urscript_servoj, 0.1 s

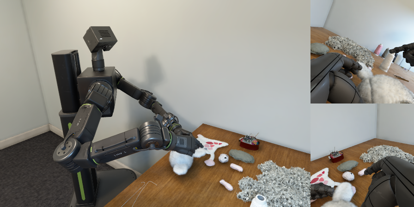R joints -35 59 56 107 98 -58 22, 421 -477 122, 33 62 -71, 93 -36 11, 61, tips 13 -11 103, 13 89 104, 5 37 62, -8 34 56, -18 32 51. L joints 60 -16 -85 63 16 -10 115, 435 -382 56, -31 -90 -30, -92 36 -14, 81, tips 13 10 103, 18 -89 104, 3 -90 105, -11 -90 102, -24 -88 86. Torso joints 543. Camera 221 -1095 537, 11 93 -35, 99 -13 -1
servoj([-0.6191, 1.0325, 0.9795, 1.8708, 1.7184, -1.0209, 0.3838]) # right
rq_move(62) # right
set_thumb([0.013, -0.011, 0.103]) # right
set_index([0.013, 0.089, 0.104]) # right
set_middle([0.005, 0.037, 0.062]) # right
set_ring([-0.008, 0.034, 0.056]) # right
set_little([-0.018, 0.032, 0.051]) # right
servoj([1.0386, -0.2855, -1.4817, 1.0949, 0.2771, -0.1689, 2.0060]) # left
rq_move(0) # left
set_thumb([0.013, 0.010, 0.103]) # left
set_index([0.018, -0.089, 0.104]) # left
set_middle([0.003, -0.090, 0.105]) # left
set_ring([-0.011, -0.090, 0.102]) # left
set_little([-0.024, -0.088, 0.086]) # left
set_torso([0.543])

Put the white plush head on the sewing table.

servoj([-0.4325, 1.0437, 0.7944, 1.7793, 1.6706, -1.0005, 0.1160]) # right
rq_move(61) # right
set_middle([0.005, 0.037, 0.063]) # right
set_little([-0.017, 0.032, 0.051]) # right
servoj([1.0386, -0.2855, -1.4820, 1.0942, 0.2773, -0.1676, 2.0060]) # left
